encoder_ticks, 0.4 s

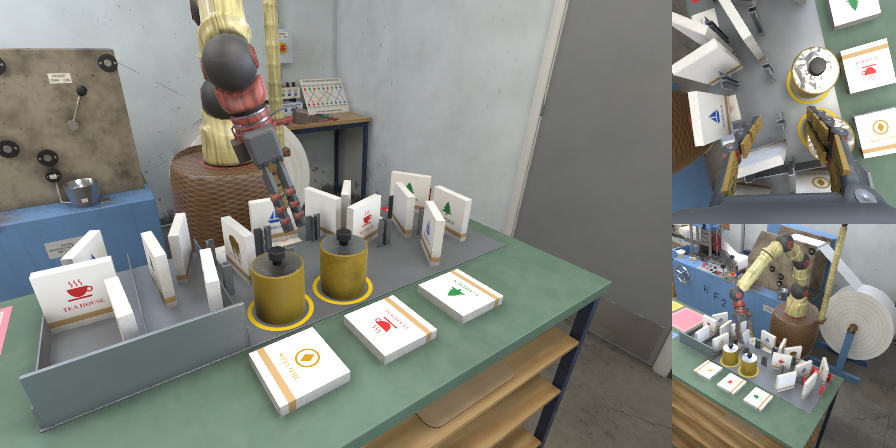R joints 14 10 32 90 20 55 75, 565 -54 167, -2 30 -95, 98 -19 -8, 73. Torso joints 248. Base. Camera 1180 -327 456, -76 48 -43, 53 85 1
2211,2158,2415,3071,2279,2678,2897,73,248,0,0,2048

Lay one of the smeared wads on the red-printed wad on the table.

2407,2195,2443,3063,2378,2832,2462,130,248,0,0,2048
